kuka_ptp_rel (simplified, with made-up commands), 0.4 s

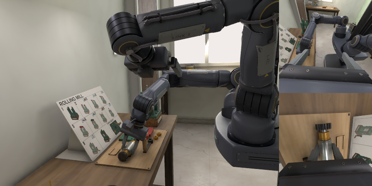R joints -8 89 55 70 78 -73 -8, 550 138 29, 35 0 -94, 94 -1 35, 39. L joints 66 21 41 74 21 115 65, 358 350 388, -15 -87 -47, -99 16 2, 110. Torso joints 502. Base. Camera 232 996 459, 28 -94 -19, -96 -27 -5

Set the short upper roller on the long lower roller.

R: PTP_REL {A1 1.24, A2 -5.20, A3 2.09, A4 2.58, A5 3.27, A6 -2.75, A7 -1.93}
R: GRIP(29.6)
L: PTP_REL {A1 0.10, A2 -0.14, A3 0.01, A4 0.17, A5 0.04, A6 -0.03, A7 -0.11}
